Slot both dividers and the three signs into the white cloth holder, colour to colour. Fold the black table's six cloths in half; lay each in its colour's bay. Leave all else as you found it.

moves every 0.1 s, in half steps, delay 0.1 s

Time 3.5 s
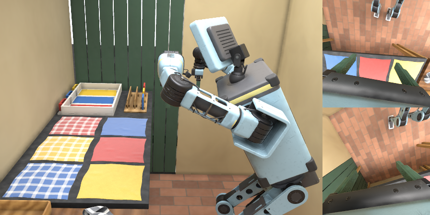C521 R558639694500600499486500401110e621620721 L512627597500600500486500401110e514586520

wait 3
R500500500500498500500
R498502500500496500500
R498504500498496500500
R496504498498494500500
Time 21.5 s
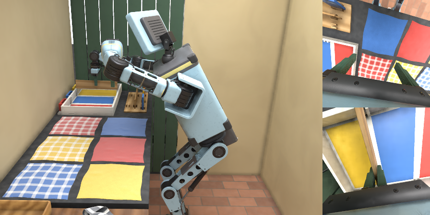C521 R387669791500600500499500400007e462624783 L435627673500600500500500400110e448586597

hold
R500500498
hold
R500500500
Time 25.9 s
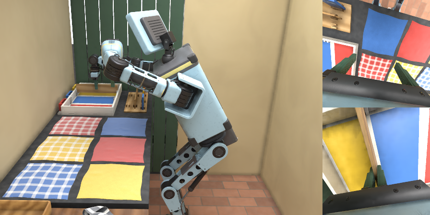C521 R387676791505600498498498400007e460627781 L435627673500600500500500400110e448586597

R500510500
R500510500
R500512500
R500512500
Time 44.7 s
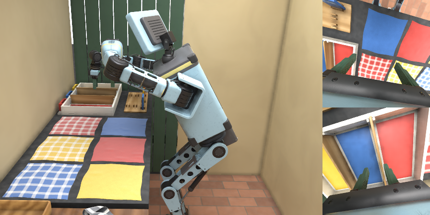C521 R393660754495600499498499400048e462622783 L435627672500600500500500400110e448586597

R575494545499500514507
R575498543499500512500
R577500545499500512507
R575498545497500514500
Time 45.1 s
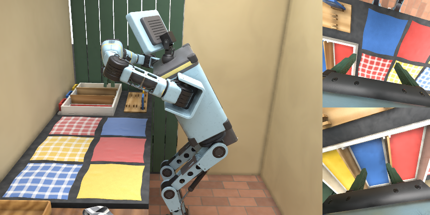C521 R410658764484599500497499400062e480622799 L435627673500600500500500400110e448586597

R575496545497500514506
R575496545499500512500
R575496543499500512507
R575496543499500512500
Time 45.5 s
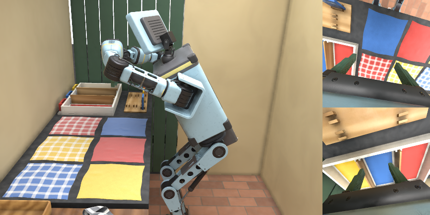C521 R426657774473596500497499400075e504620809 L435627673500600500500500400110e448586597

R575496545499500514507
R575496545499500514500
R573496543499500512507e625476489
R573496543499500512500e622488478
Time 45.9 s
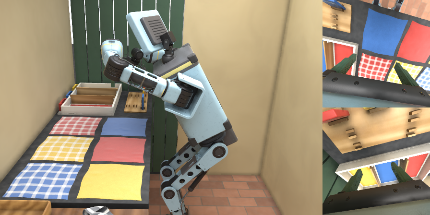C521 R443656784463593500497499400089e531613811 L435627673500600500500500400110e448586597

R573496543497500514506
R573496545497500514500
R571494545499500514506
R567498541501500512500e600508447
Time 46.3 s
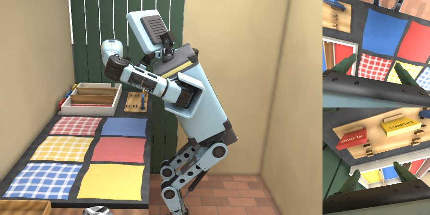C521 R459655794453588499498498400101e558610804 L435627673500600500500500400110e448586597

R558506534499500510500e580518451
R540516523500500506500
R523522514500500502500
R512520507
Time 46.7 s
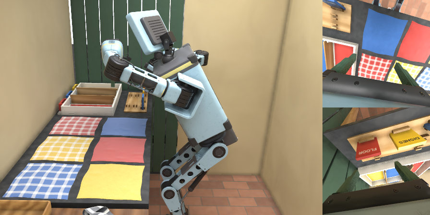C521 R470656800447585500498498400101e575613794 L435627673500600500500500400110e448586597

R506514504
hold
hold
hold
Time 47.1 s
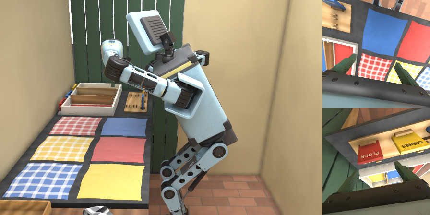C521 R472659801447585500498498400101e577613793 L435627673500600500500500400110e448586597

R500506502
R502512506
R501518510502500502500
R501522514504500502500
R501526512e502510500
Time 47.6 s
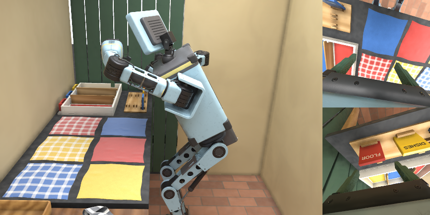C521 R472661802447585500498499400101e577613793 L435627673500600500500500400110e448586597

R501528508502500500500
R500528504
R500528502
R500526500
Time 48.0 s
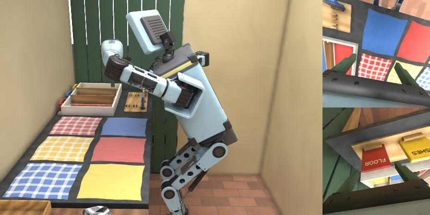C521 R472667804447585502498501400101e577614793 L435627673500600500500500400110e448586597

R502522500
R502516500
R500510500
R500506500
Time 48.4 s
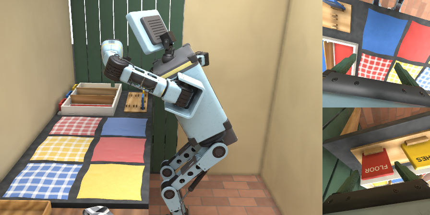C521 R472672804447585502498501400101e576614793 L435627673500600500500500400110e448586597

R500502500
hold
hold
R500500500500500500460
R500500500500500500460
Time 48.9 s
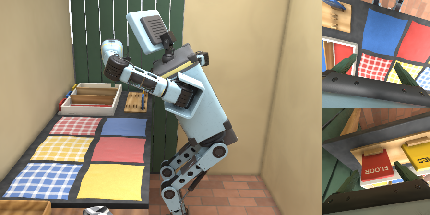C521 R472673804447585502498501400101e576614793 L435627673500600500500500400110e448586597

R500500500500500500460
R500500500500500500460
R500500500500500500490
R500500500500500500490
R500500500500500500490
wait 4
R500492500e502506498
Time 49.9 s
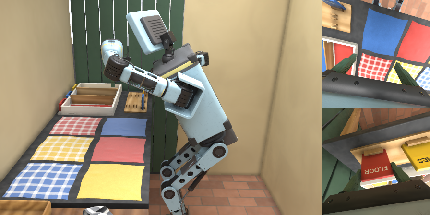C521 R472673804447585502498501400079e576614793 L435627673500600500500500400110e448586597

R500480500
R500466500
R500456502
R500454502
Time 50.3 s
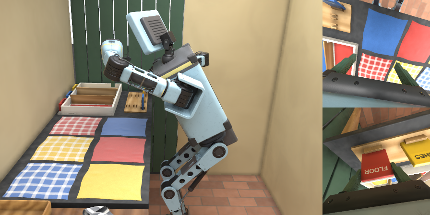C521 R472669804447585502498501400079e577614793 L435627673500600500500500400110e448586597

R498454502e500498500
R498454502
R496454500
R492454497
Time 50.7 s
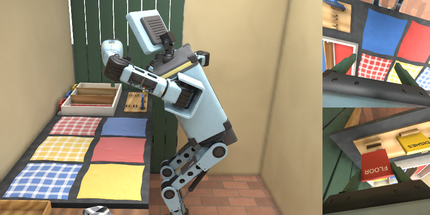C521 R472658804446584502498501400079e577613793 L435627673500600500500500400110e448586597

R483458491
R461464479
R440472466e441494540
R427486459e423498547
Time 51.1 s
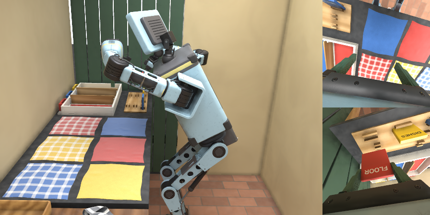C521 R467649802446584501498500400079e573611796 L435627673500600500500500400110e448586597

R423498455
R423502453
R423502453500500500500
R423502455
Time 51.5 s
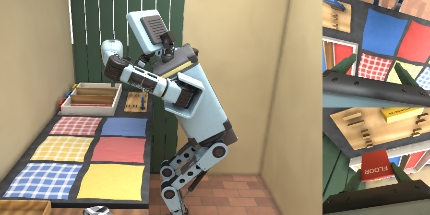C521 R451648792447585501498500400079e555610805 L435627673500600500500500400110e448586597

R421502454
R421502452
R421500452
R423500453
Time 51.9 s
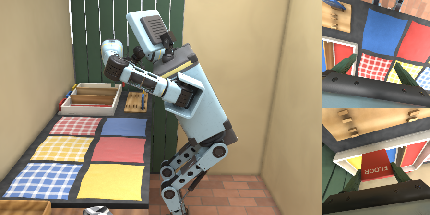C521 R433649782447585501498500400079e532613811 L435627673500600500500500400110e448586597

R423502455
R421502454
R421500452
R421500452
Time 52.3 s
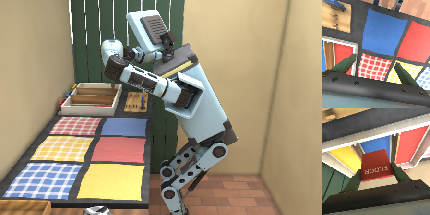C521 R416649772447585500498499400079e509618810 L435627673500600500500500400110e448586597

R421500452e410512470
R421500452
R421500454
R423502455
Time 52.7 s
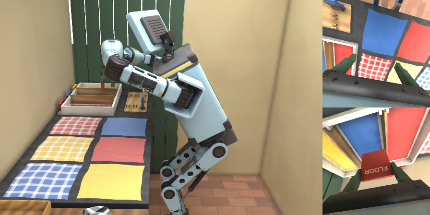C521 R398650761447585500498499400079e488622803 L435627673500600500500500400110e448586597

R421500452
R421500452
R421500452e436500445
R421500454e438494442
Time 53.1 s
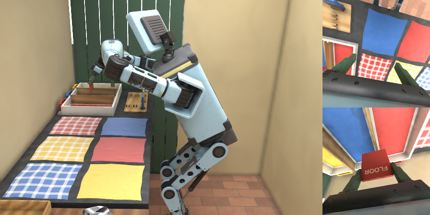C521 R381651751448585500498499400079e471624792 L435627673500600500500500400110e448586597

R421500454502500502500e440494436
R421500452e441494428
R419500452500500502500e447492424
R419502454
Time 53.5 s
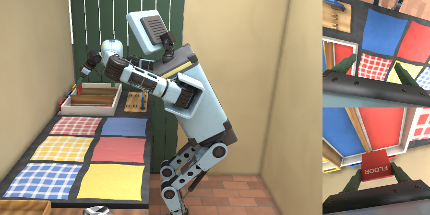C521 R364651741448585500498499400079e457623777 L435627673500600500500500400110e448586597

R423502456
R440508466
R457512479
R471516488
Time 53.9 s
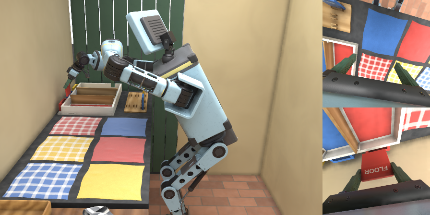C521 R348653731448586500498498400079e446621758 L435627672500600500500500400110e448586597

R479516490500500502500
R484514493
R490510497
hold
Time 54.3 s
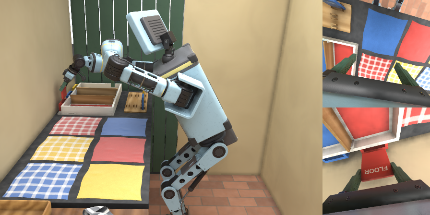C521 R343657729448585500498498400079e444621751 L435627673500600500500500400110e448586597

hold
hold
R498502500
R498506498
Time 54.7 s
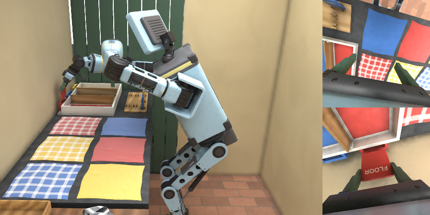C521 R342658729447585500498498400079e444621751 L435627673500600500500500400110e448586597

R500508496
R500510498
R498512500
R498514498
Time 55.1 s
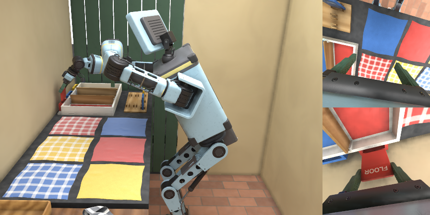C521 R342660729447585500498498400079e444622750 L435627673500600500500500400110e448586597

R500512498502500500500
R500510498
R500506498
R500504498
